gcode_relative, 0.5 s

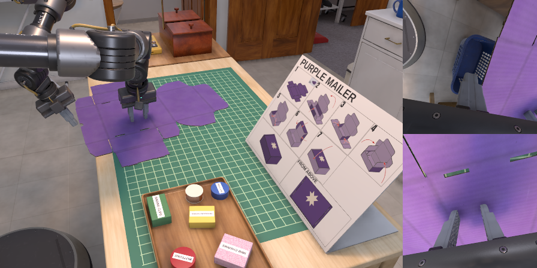R 558 -79 17, 3 26 -96, -99 10 0, 36. L 364 33 -5, 37 -4 -93, 92 -10 37, 0. Base. Camera 260 -1010 624, 41 70 -58, 86 -50 0

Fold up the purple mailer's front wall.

T1 G91 G1 X0.0 Y0.0 Z0.0 A0.0 B0.0 C0.0 S36.0
T2 G91 G1 X10.2 Y-1.6 Z2.2 A0.0 B0.0 C0.0 S0.4
